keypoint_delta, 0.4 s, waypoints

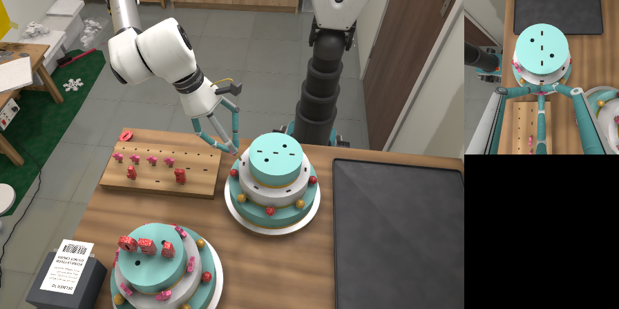R -26 630 501, 36 93 -5, -59 18 -78, 3, tips 0 -8 198, 5 1 198, -9 5 199. Base. Camera 1638, -3 79 61, 100 4 0

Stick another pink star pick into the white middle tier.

R506505497496501496501499503t500505499i491497496m513493495 B500500500
